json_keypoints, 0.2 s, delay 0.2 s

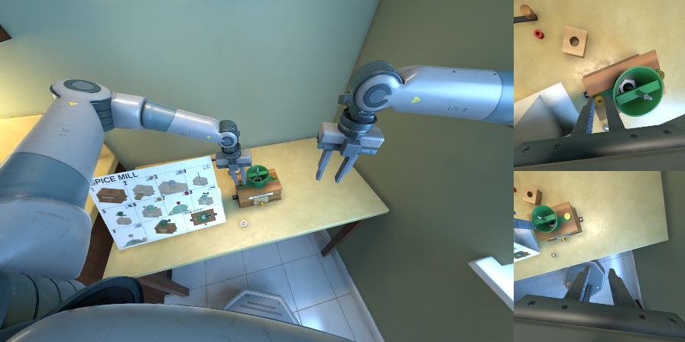R 488 -140 321, 0 0 -100, 0 -100 0, 44. L 575 164 118, 4 -9 -100, 18 -98 9, 24. Base. Camera 134 13 713, 65 11 -75, 17 -99 0
{"right": {"points": [487.6, -140.2, 440.8, 488.1, -108.0, 320.9, 488.0, -171.9, 320.8]}, "left": {"points": [571.0, 174.7, 237.4, 579.5, 143.1, 119.9, 571.5, 185.7, 116.0]}, "base": [0.0, 0.0, 0.000]}

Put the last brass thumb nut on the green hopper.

{"right": {"points": [487.8, -139.9, 441.0, 488.4, -107.6, 321.1, 488.3, -171.6, 320.9]}, "left": {"points": [570.6, 174.6, 237.5, 563.1, 153.0, 118.5, 588.0, 175.6, 117.6]}}
